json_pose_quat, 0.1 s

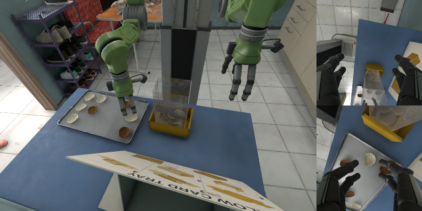R 427 -147 88, -1 -1 -100, 87 50 -1, 47, tips 18 -32 147, 18 31 147, -18 31 147, -18 -31 146. L 356 227 216, 0 0 -100, 99 15 0, 120, tips 19 68 146, 18 -68 147, -18 -68 147, -18 68 146. Base. Camera 814 107 555, -65 -21 -73, -26 97 -5
{"right": {"position": [0.427, -0.147, 0.088], "rotation": [0.003, -0.502, -0.865, 0.005], "gripper": 0.047, "thumb": [0.018, -0.032, 0.147], "index": [0.018, 0.031, 0.147], "middle": [-0.018, 0.031, 0.147], "ring": [-0.018, -0.031, 0.146]}, "left": {"position": [0.356, 0.227, 0.216], "rotation": [0.002, 0.651, 0.759, 0.001], "gripper": 0.120, "thumb": [0.019, 0.068, 0.146], "index": [0.018, -0.068, 0.147], "middle": [-0.018, -0.068, 0.147], "ring": [-0.018, 0.068, 0.146]}, "base": [0.000, 0.000, 0.000]}

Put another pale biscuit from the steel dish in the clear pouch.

{"right": {"position": [0.426, -0.151, 0.045], "rotation": [0.001, -0.528, -0.849, -0.002], "gripper": 0.051, "thumb": [0.018, -0.034, 0.147], "index": [0.018, 0.033, 0.147], "middle": [-0.018, 0.034, 0.147], "ring": [-0.018, -0.033, 0.146]}, "left": {"index": [0.018, -0.067, 0.147], "middle": [-0.018, -0.068, 0.146]}}
